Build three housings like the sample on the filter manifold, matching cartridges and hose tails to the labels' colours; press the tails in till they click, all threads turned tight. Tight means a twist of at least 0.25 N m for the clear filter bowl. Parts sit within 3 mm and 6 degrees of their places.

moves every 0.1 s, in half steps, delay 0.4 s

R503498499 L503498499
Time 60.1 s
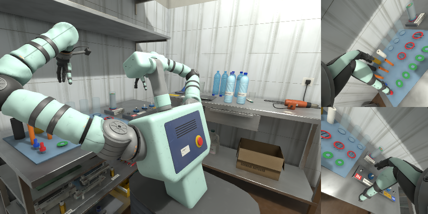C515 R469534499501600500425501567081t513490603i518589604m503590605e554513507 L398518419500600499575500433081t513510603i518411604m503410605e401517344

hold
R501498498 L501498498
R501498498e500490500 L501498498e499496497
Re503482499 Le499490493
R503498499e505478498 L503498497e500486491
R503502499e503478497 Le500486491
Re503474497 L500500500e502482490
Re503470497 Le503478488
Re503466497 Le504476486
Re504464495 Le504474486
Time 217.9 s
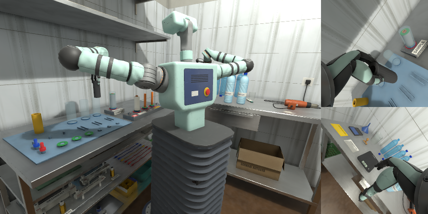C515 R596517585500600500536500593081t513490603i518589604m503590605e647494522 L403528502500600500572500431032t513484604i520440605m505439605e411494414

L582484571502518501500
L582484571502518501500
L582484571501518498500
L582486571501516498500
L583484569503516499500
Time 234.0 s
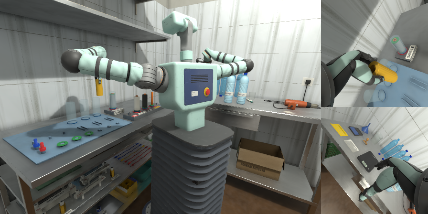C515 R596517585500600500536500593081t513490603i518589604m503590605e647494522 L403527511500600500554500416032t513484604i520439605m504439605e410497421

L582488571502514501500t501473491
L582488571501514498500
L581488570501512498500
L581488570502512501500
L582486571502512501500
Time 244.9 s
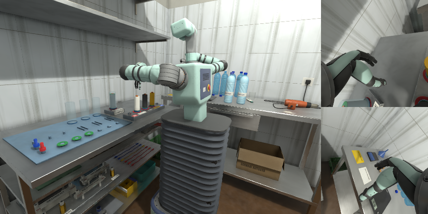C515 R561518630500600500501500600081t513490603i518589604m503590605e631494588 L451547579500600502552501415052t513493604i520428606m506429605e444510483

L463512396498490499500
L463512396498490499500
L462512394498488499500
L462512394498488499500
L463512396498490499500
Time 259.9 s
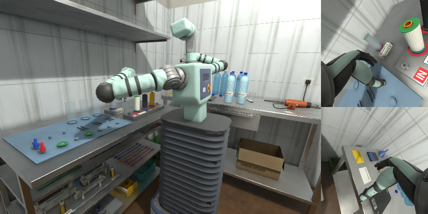C515 R561517630500600500501500600081t513490603i518589604m503590605e631494588 L433558506499600498570499429052t512493604i520429605m506429606e443530415

L459530410502486501500
L461530411502486501500
L463530410500486500500
L463530410500486500500e540468459
L465532410500486500500e538470464
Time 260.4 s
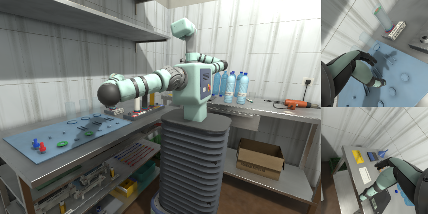C515 R561517630500600500501500600081t513490603i518589604m503590605e631494588 L420567482500600499579500438052t512493604i520429605m506429606e455524393

L467534411500486500500e531474474
L470534419500488500500
L477534433499490502500
L486530457499492502500
L494522478
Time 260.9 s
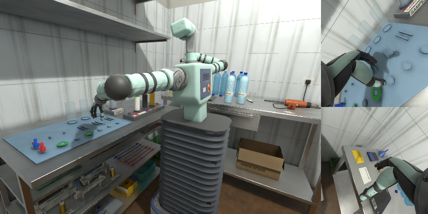C515 R561517630500600500501500600081t513490603i518589604m503590605e631494588 L409576458500600500586500449052t512493604i520429605m506429606e466515382

L499510493
hold
hold
L503508499t500499500i500501500m500501500
L503520499
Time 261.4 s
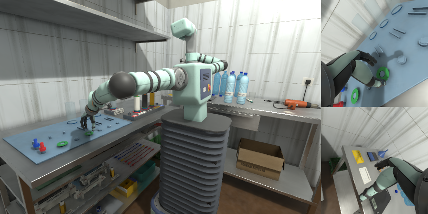C515 R561517630500600500501500600081t513490603i518589604m503590605e631494588 L405585445500600500589500455052t512493604i520429605m506429606e469516380

L502520501
L502516501
L503508499
hold
hold
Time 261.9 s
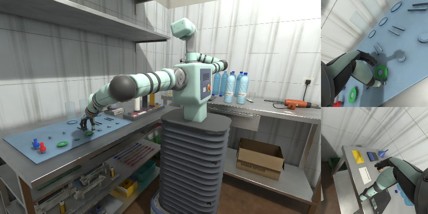C515 R561517630500600500501500600081t513490603i518589604m503590605e631494588 L405588445500600500589500455050t512492604i520429605m506429606e469520380

Lt500497500i500503500m500503500
Lt500495500i500505500m500505500
Li500505500m500505500
Lt500495500i500505500m500506500
Lt500496500i500504500
Lt500499500i500501500m500501499
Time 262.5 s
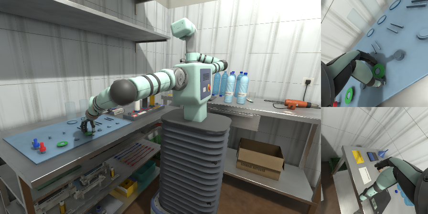C515 R561517630500600500501500600081t513490603i518589604m503590605e631494588 L405590445500600500589500455048t512491604i520431605m506431606e470521380

Lt500496500m500501499
hold
Lt500495500i500502500m500503500
hold
hold
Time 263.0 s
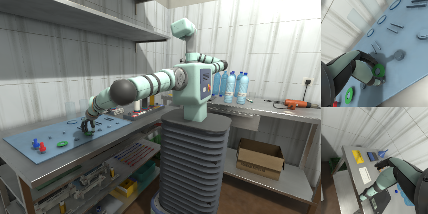C515 R561517630500600500501500600081t513490603i518589604m503590605e631494588 L405590445500600500589500455040t512488605i520436605m506435605e470521380

L500486500
L502474501
L504466502
L506464507
L514460528500504500500
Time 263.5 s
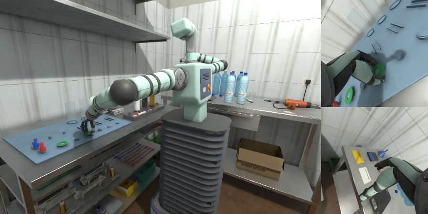C515 R561517630500600500501500600081t513490603i518589604m503590605e631494588 L405590445500600500589500455039t512487605i520436605m506435606e469520380

L522460554501508498500
L531460575501510498500
L538460589500514500500
L539460596500514500500
L541462596500514500500
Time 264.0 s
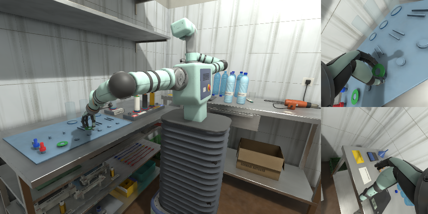C515 R561517630500600500501500600081t513490603i518589604m503590605e631494588 L407581449500600500588500453039t512487605i520436605m506435606e467515381

L543462595500514500500
L544460594503514499500
L546462594503514499500
L549462593500512500500
L549462592500512500500
